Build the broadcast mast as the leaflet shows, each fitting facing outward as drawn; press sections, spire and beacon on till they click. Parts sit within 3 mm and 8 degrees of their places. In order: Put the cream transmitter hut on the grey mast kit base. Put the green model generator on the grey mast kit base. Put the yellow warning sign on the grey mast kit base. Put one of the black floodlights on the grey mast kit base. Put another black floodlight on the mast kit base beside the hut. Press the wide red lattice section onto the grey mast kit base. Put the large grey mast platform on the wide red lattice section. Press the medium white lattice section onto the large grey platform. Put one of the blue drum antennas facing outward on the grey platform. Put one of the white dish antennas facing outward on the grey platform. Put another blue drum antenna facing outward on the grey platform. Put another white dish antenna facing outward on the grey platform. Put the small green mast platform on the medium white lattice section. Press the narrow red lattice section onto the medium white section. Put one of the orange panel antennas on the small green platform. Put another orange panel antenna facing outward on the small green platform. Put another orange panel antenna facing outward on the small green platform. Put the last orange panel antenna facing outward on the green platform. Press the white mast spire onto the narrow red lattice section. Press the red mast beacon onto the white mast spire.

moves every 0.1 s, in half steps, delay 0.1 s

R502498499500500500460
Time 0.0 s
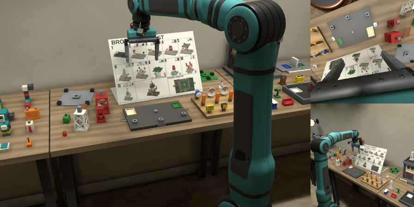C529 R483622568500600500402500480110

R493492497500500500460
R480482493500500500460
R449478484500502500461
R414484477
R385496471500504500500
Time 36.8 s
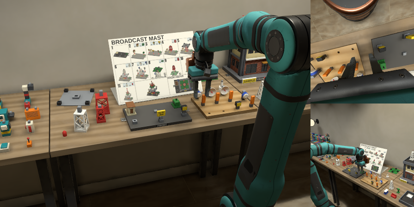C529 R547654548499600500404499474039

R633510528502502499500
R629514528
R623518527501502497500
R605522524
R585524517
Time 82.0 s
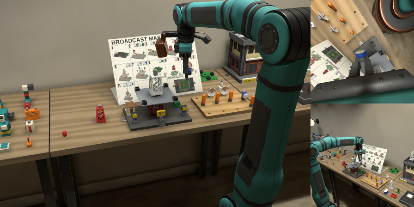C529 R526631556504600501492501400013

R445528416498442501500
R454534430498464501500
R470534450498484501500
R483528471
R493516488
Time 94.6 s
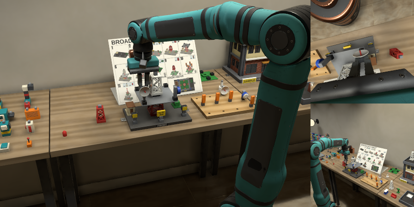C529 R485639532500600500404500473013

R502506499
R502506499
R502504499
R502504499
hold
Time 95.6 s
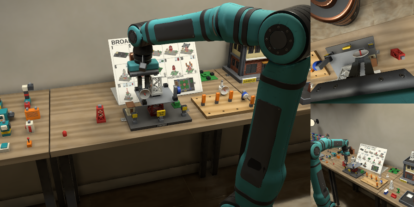C529 R485642532500600500403500474013

hold
hold
hold
R502498499500500500513
hold
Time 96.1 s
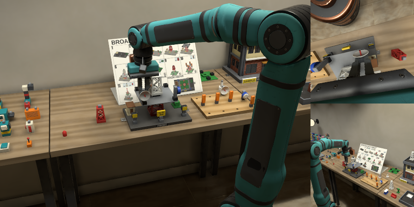C529 R485644532500600500403500474013

hold
hold
hold
hold
R501480497
R503458498
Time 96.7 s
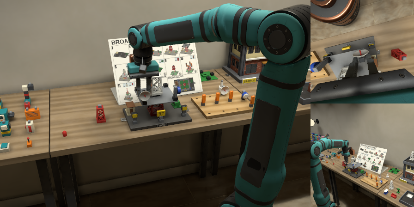C529 R485644532500600500403500474026

R507422500
R517402506
R552408520
R591434536500500500503
R621466547
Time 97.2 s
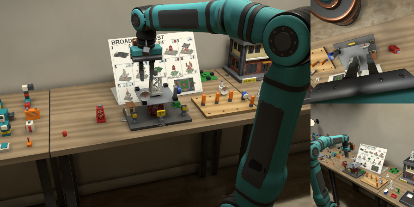C529 R491627535500600500403500474027

R629490553
R632508554
R632518554
R634524553502498499500
R632528554
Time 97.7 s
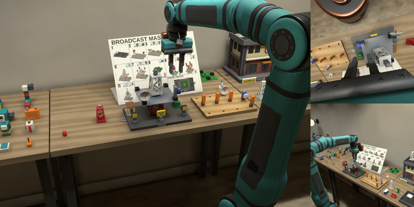C529 R520626547499600499403499474029

R632532554
R629536553
R629538553
R629540553
R628542552
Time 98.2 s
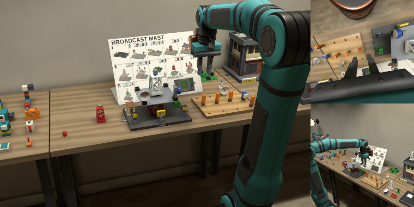C529 R550634559499600500404499473029

R627546553
R626548551501498497500
R624552552
R620556549
R614560546
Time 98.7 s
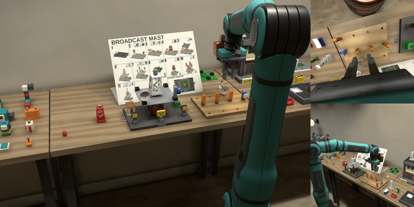C529 R578645571499600500404499473029

R595560539
R574556530
R545546517
R523534507
R507518500
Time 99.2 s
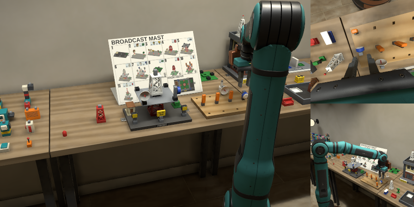C529 R596657578499600499404499472029

hold
hold
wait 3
R497498499
hold
hold
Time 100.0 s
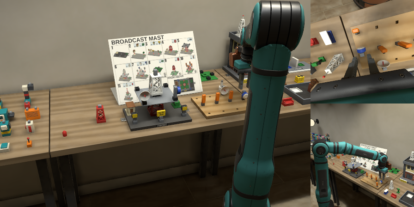C529 R597659579500600500404500472029

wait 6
R499506498
R497518499
R497530499
R499534498
R499528498
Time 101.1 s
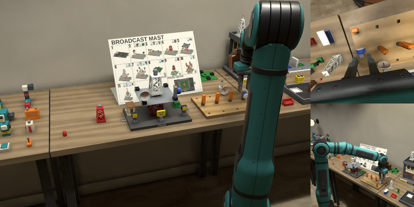C529 R596662579500600500404500472029

R499522498
R499512498
R499506498
hold
R499498498502500499471
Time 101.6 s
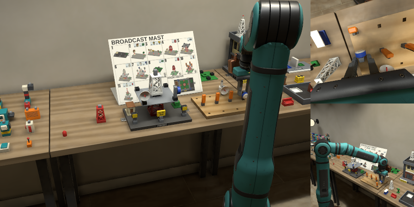C529 R596667579500600500404500472029

hold
hold
hold
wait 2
R499478498
R499456498
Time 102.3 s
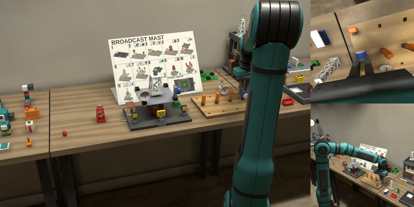C529 R596668579500600500404500472013

R495420496500502500500
R485398495500504500500
R455388492500512500500
R425396487498524501500
R399414483498536501500
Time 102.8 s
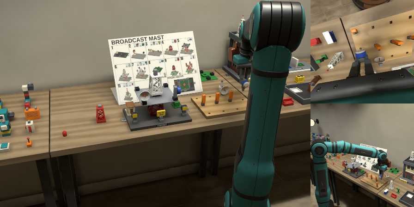C529 R594651578500600500403500475013

R388428483498546501500
R381440480498552501500
R377448480498554501500
R376454479498554501500
R374458480498552501500
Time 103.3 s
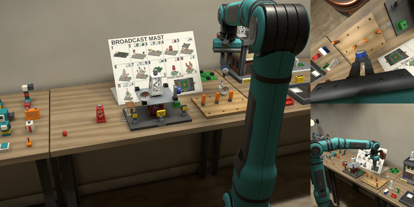C529 R568634575500600499401501511013

R373462478498552501500
R371466479499554503500
R371470479499554503500
R369474480499554503500
R368478481498552504500
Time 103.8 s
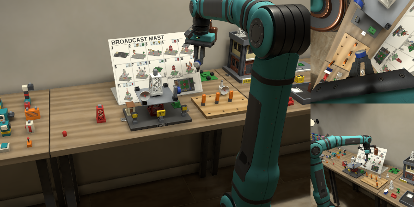C529 R539626570500600499414501551013

R368482481498554504500
R368486481498554504500
R368492478499554503500
R368502478499552503500
R369512480499550503500
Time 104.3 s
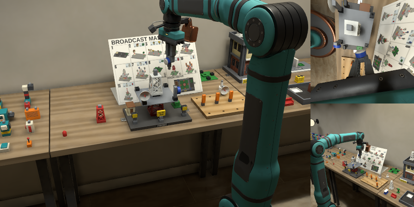C529 R509622566498600498443500582013

R373532482499544503500
R383548483499536503500
R411564488499522503500
R444568492499512503500
R474558495
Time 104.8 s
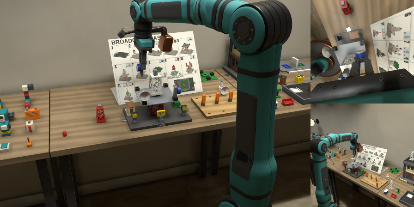C529 R482630562497600499472500596013

R491542496
R499520498
hold
hold
hold
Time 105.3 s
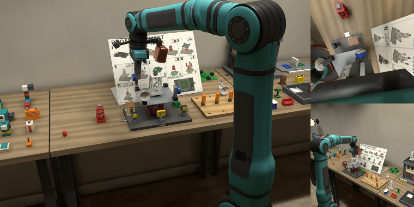C529 R478639562496600499474500596013

hold
hold
R504498500
hold
hold
R503496498
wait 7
R502500499
R502504499
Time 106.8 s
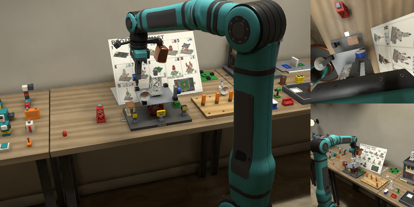C529 R478639562496600499474500596013

R502508499
R502508499
R502506499
hold
R502502499
